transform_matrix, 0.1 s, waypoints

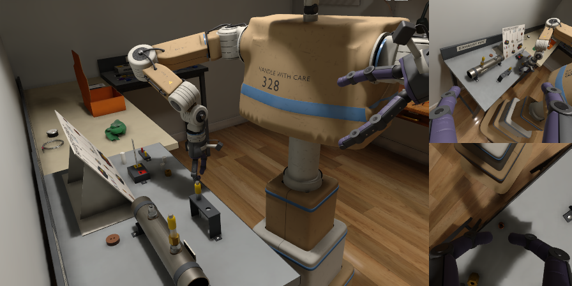R 220 -268 45, 0 0 -100, 86 50 0, 21, tips 0 -19 130, 0 19 130. L 348 272 455, 21 -80 -56, -81 -46 36, 126, tips 0 75 146, 0 -74 147. Base. Camera 858 495 660, -61 -65 -44, -71 70 -6
right matrix: -0.502 0.865 -0.002 0.220 0.865 0.502 0.005 -0.268 0.005 0.000 -1.000 0.045; gripper: 0.021; thumb: 0.000 -0.019 0.130; index: 0.000 0.019 0.130
left matrix: 0.550 -0.808 0.210 0.348 -0.373 -0.463 -0.804 0.272 0.747 0.364 -0.557 0.455; gripper: 0.126; thumb: 0.000 0.075 0.146; index: 0.000 -0.074 0.147
base: 0.000 0.000 0.000

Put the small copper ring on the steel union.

right matrix: -0.502 0.865 -0.002 0.223 0.865 0.502 0.005 -0.269 0.005 0.001 -1.000 0.019; gripper: 0.022; thumb: 0.000 -0.020 0.130; index: 0.000 0.018 0.130
left matrix: 0.550 -0.808 0.211 0.348 -0.374 -0.464 -0.803 0.272 0.747 0.363 -0.557 0.455
base: 0.001 0.000 0.000
